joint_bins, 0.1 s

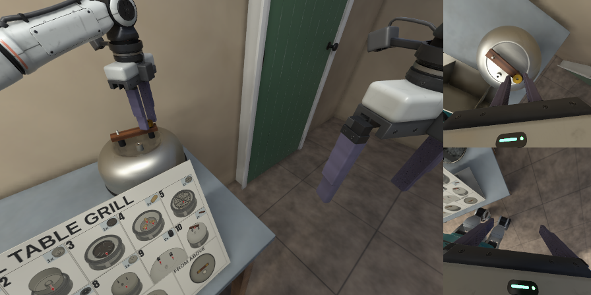R joints 131 48 -104 114 -59 95 -131, 369 -200 312, 0 0 -100, 26 -97 0, 128. L joints 103 30 -89 55 95 -103 110, 592 265 270, 0 0 -100, 99 -11 0, 34. Torso joints 331. Base. Camera 155 9 551, 77 8 -63, 10 -99 0

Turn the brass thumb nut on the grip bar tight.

128 128 128 128 128 128 128 255 128 128 128 127 128 128 167 68 128 128 128 128
